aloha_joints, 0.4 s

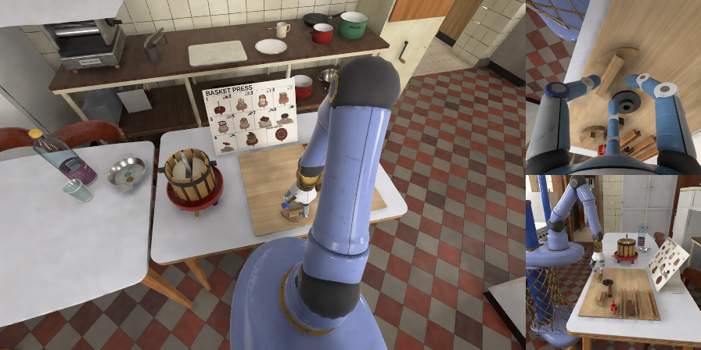R joints 22 35 6 134 -14 12 -3, 370 -89 76, 0 1 -100, 100 -1 0, 43, tips 0 -30 147, 26 15 147, -26 15 147. Torso joints 579. Base. Head -13 54. Camera 11 135 833, 57 -13 -81, -22 -97 0
[0.375, 0.604, 0.099, 2.335, -0.237, 0.210, -0.053, 0.30, 0.000, -0.030, 0.147, 0.026, 0.015, 0.147, -0.026, 0.015, 0.147, 0.579, 0.000, 0.000, 0.000, -0.225, 0.948]

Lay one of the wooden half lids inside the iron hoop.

[0.368, 0.617, 0.092, 2.333, -0.239, 0.197, -0.050, 0.30, 0.000, -0.030, 0.147, 0.026, 0.015, 0.147, -0.026, 0.015, 0.147, 0.579, 0.000, 0.000, 0.000, -0.225, 0.948]
